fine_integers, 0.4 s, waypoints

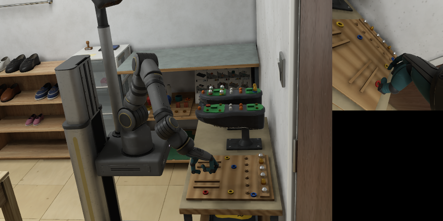R 378 -308 73, 2 0 -100, 100 -1 2, 16, tips 14 19 90, 14 59 92, 5 37 62. Base. Camera 515 -1448 790, -20 90 -38, 98 17 -11
37797,-30831,7254,22205,22053,272,1596,1403,1922,9027,1408,5893,9155,527,3663,6232,0,0,0

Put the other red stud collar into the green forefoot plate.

37771,-33067,4454,22147,22026,246,1568,1410,1915,9028,1377,5742,9155,529,3682,6150,41,67,-6
